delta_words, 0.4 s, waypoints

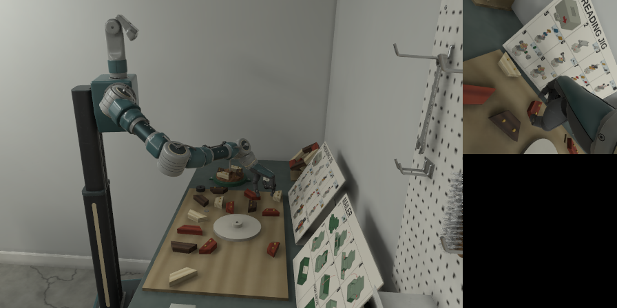R 140 699 1410, 2 98 -21, 100 -1 8, 26, tips 15 18 124, 15 75 125, 7 44 74, -10 41 66, -21 39 60. Base. Camera 1648, 0 35 94, 100 0 0

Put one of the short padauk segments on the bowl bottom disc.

R right 5 down 5 near 149 cw 15 open 1t500500500i500499500m500500500r500500500l501500499 B500500500
